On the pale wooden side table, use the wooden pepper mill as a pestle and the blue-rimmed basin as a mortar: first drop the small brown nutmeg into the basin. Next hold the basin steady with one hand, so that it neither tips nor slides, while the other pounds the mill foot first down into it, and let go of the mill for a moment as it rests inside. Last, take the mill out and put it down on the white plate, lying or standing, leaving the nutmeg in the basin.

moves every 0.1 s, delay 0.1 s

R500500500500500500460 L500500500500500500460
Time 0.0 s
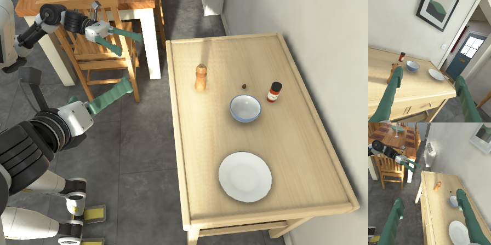C557 R456615342521550584591458502124e452607211 L454669442589507455459472413124e321694454

R506500501501501501460 L506499500500499501460
R515501503501503502460 L514496501501498503460
R528502506502506503460 L526492501502496505460
R540502510504508505460 L538490502503493507460
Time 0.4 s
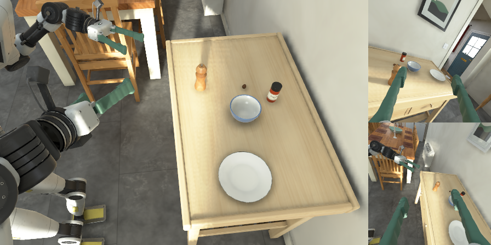C557 R461615343523549584591459499095e452608212 L458667442590510457461472412101e323693456

R547503511505509506460 L545488502504492508461
R549502511506511506460 L548486502504492509500e555481537
R548501511506511506500 L546486502503492508500
R543502510505510505500 L541487502503492508500
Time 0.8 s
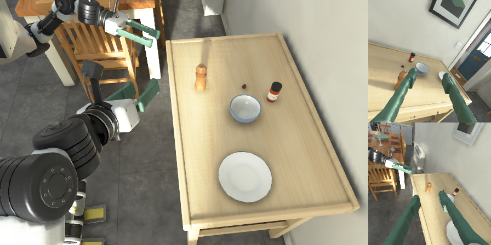C557 R481616348530545584594469483038e455613216 L478662443592523468475472407056e343688470

R539501509504509505500 L537488501503493507500e545463531
R536501508504508504500 L534489501503493506500e537455532
R532501507504507503500 L530491502503494505500e531454527
R527501506504506503500 L526493503502495505500e530464517
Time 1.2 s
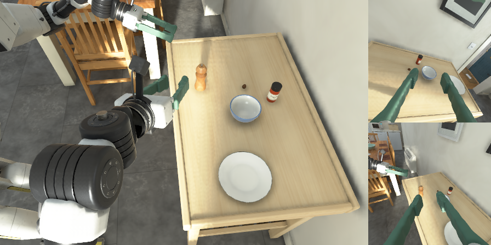C557 R499617352537543582593478470034e458616222 L494657443592534479488475404055e363672484

R525500505503506503500 L524493502502496505500
R526501506503506503500 L524493501502496505500
R527500506503506503500 L526492501502495505500
R528502506503507503500 L527492501502495505500
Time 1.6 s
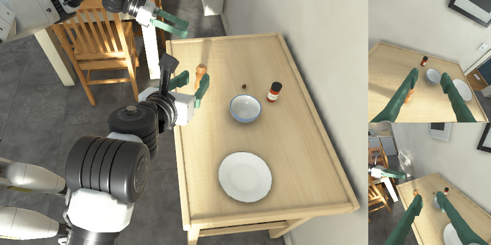C557 R510618354542541581591484461034e460618227 L505654444590541487496477403055e378660488

R529502506503507503500 L527491501502495505500
R530501507503507504500 L528491501502495505500
R534501508504507504500 L533490501503495506500
R539502508504508504500 L537489501503494507500
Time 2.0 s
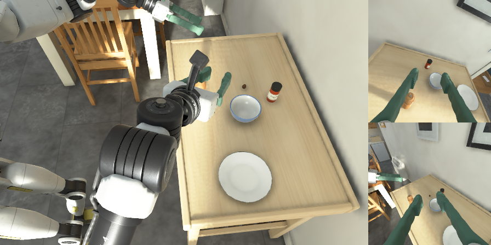C557 R523618357547540578587492452034e462618233 L518650444587548495505480402055e397655483

R542502508505509505500 L539488501503493508500
R544501510505510506500 L541488501504492508500
R546502510505511506500 L543486501504492508500
R544502510505510505500 L541487502503492508500e544467463
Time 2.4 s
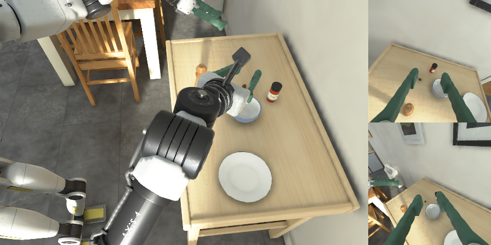C557 R542619361553540575581503441034e464617244 L536645445581558506517486402055e420643472

R540502509504509504500 L538488502503492507500e537469462
R538502508504509504500e501486528 L536490501503493506500e530467464
R535499507504509504500 L534489501503494506500
R532501506503508504500 L530492501503494505500
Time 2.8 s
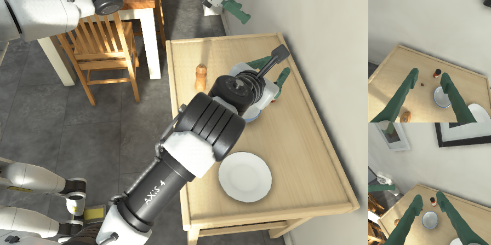C557 R558620365559540570573512432034e465613257 L551640446574566515527492404055e436628455

R531500507503507503500 L528491502503494504500e518472466
R527501507503506503500 L525493501503495504500e515475467
R521500505503506502500 L520496500502496503500
R512499502 L511497501
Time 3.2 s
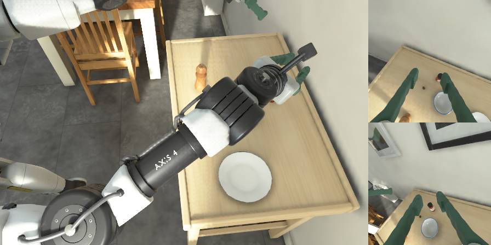C557 R573621368564540566564520426034e464607273 L565636446566572524535499406055e445613440

L504499501
hold
R500500501
hold
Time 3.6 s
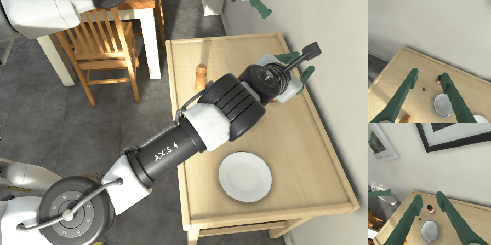C557 R575621368565540565562521425034e463606277 L566635446565571525536500407055e446609436

hold
hold
L500500500
hold
hold
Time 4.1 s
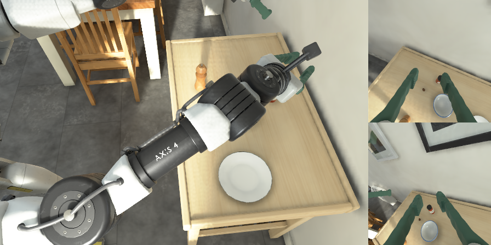C557 R575621368565539565562521425034e463606277 L566635446566571525536500407055e446609436

hold
R500503500500500501500 L500503500
R500508500e502505500 L500508500500500501500e502505499
R501513500e504512497 L501514500e503509500
R502517500e505518495 L501518500e503515502
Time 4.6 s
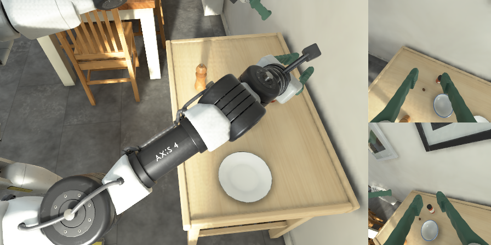C557 R575622368565540565562521425034e463607277 L567637446565572525536500407055e446610436

R501517500e506520493 L501517500e503519504
R500522500e506523492 L500522500e503522504
R500521501500500500500e506522493 L500521500e503522504
R500523500e506524494 L499523500e503524503
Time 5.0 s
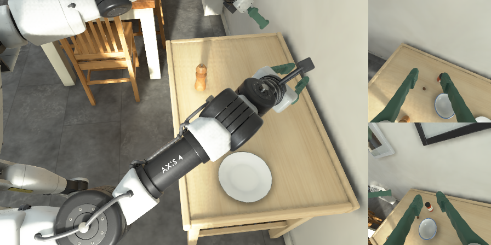C557 R575631368565540565562521425034e466616275 L567646446565572525536500407055e447619438

R500521500e505524493 L500521500e503523503
R500520500e505523494 L500520500e503522502
R499521500e505524495 L500521500e503523502
R500521500e504524495 L500521500e503522502
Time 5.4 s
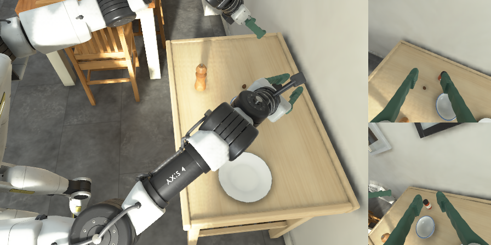C557 R575642368565541564562521424034e468626272 L567656446565572525536500407055e449629440

R500522500e504524495 L500522500e503523502
R500522500e504523495 L500522500e502523503
R500522500e504523496 L500522500e502522502
R500521500e504523496 L500522500e503522502
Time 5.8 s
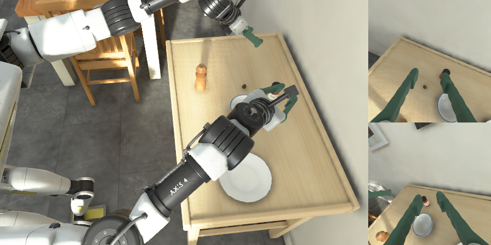C557 R575652368565541564562521424034e470637270 L567666446565572525536500407055e450640441

R500522500e504524496 L500522500e503523502
R501522500e504523496 L500522500e503523502
R501522500e504523496 L500522501e503523503
R500522500e504524495 L500522501e503522503
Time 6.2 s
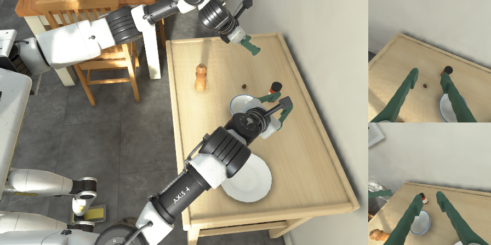C557 R575660368565541564562521424034e472648268 L567675446565572525536500407055e451650443

R500522500e505524495 L500522500e503522503
R500522500e505524496 L500522499e503523502
R500522500e505524496 L501522500e504523502
R500522500e505524496 L501523500e504523503
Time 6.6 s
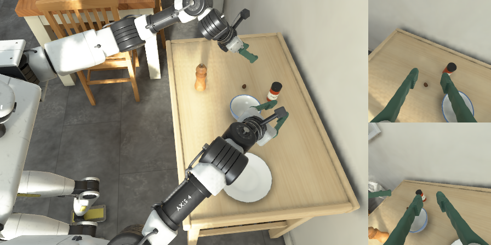C557 R575671368565540564562521424034e474658266 L567686446565572525536500407055e452660444

R500523500e505525495 L500523500e504524503
R500523500e505525496 L500522500e504524503
R500520500e505522496 L500520500e504521503
R500520501e505522496 L500520500e504521503
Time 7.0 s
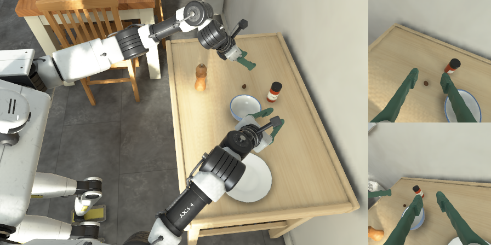C557 R575680368565541564562521424034e476669264 L567695446565572525536500407055e453671446

R500520500e506523496 L499520500e504521503
R500520500e506524495 L500520500e504521503
R500519500e506524496 L500519500e505520503
R500516500e506522496 L500516500e504516504
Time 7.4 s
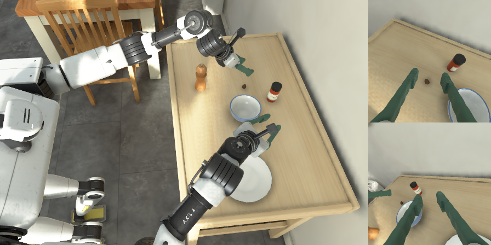C557 R575689368565540564562521424034e479679263 L567704446565572525536500407055e455681448

R500512500e506519497 L500513500e503508506
R499508500500500499500 L499508500e500502506
R499504500 L499504500e499499504
R499500500 L499499500e499497502
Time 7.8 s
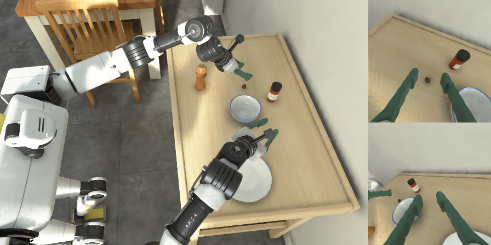C557 R575696368565540564562521424034e481687261 L567711446565572525536500407055e456686450

R499502500 L499502500500500500500e500500500
hold
hold
hold
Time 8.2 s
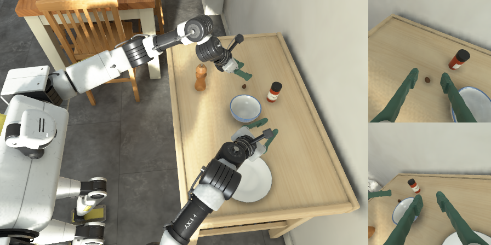C557 R575695368565540564562521424034e481687261 L567710446565571525536500407055e456685450

L501509500
L503520501
L506531502
L508537503
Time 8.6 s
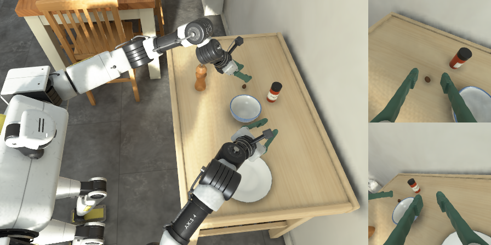C557 R575696368565540564562521424034e481688261 L567714446565571525536500407055e456688451

L510536503
L510532503
L509525503
L508518503
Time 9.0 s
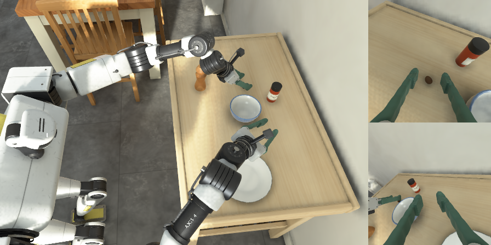C557 R575696368565540564562521424034e481688261 L571730448565572525536500407055e455696452

L505510502
hold
hold
hold
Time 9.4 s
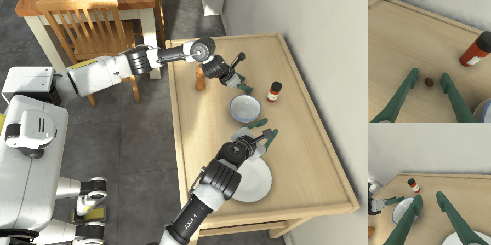C557 R575696368565540564562521424034e481688261 L573734448565571525536500407055e455698452

L500500500500500500460
L500500500500500500460
L500500500500500500460
L500500500500500500463
hold
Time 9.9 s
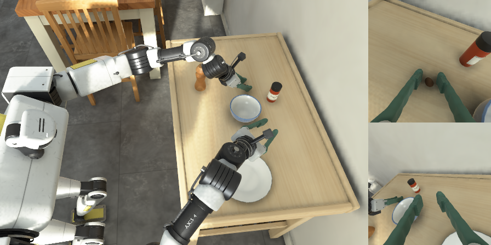C557 R575696368565540564562521424034e481688261 L573734449565571525536500407034e455698452

hold
hold
hold
L500495500
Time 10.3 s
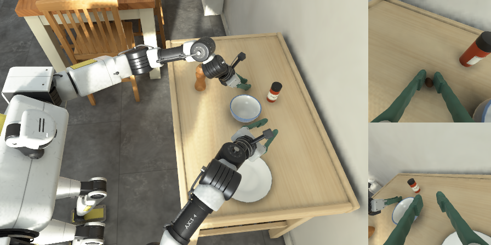C557 R575696368565540564562521424034e481688261 L573734449565571525536500407018e455698452

L500487500
L500475498
L499464495500501500500
L498462485500503499500
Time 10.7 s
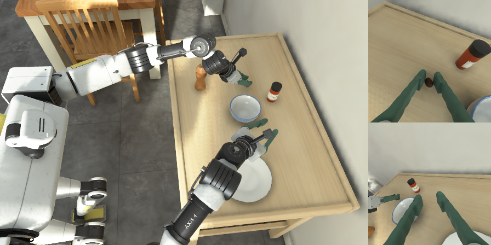C557 R575696368565540564562521424034e481688261 L573726448566571525536500407018e456695451

L496470471500507499500
L495479459501511498500
L495486453501512498500
L494491452500512498500
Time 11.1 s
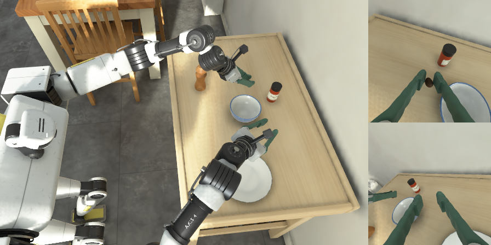C557 R575696368565540564562521424034e481688261 L571714434570569517524500403018e457689449

L494491451500513498500e501501498
L496498456500512498500e500500500
L500510464500510498500
L504522475500507499500
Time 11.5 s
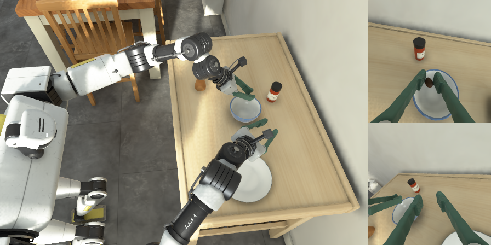C557 R575696368565540564562521424034e481688261 L569712414575566505507500400018e458690447

L507528489
L508527498
L506523501499501499500
L504515500
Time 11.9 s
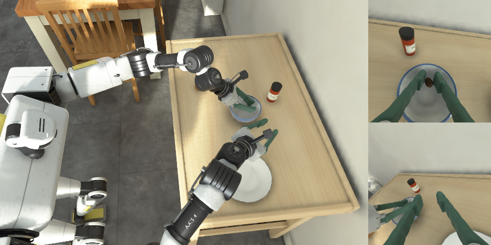C557 R575696368565540564562521424034e481688261 L572723409575566502502500400018e458696447

hold
R500500500 L500501500
hold
hold
hold
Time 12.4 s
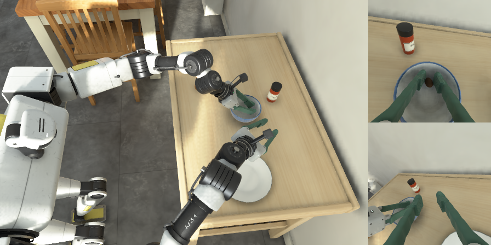C557 R575696368565540564562521424034e481688261 L573726409575566501502500400018e457699448

L500500500500500500516
hold
hold
hold
hold
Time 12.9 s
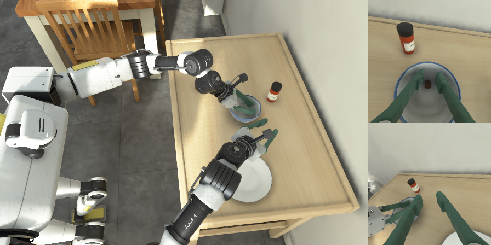C557 R575696368565540564562521424034e481688261 L573726409575566501502500400032e457699448

hold
L500498500
L500490500
L500479500
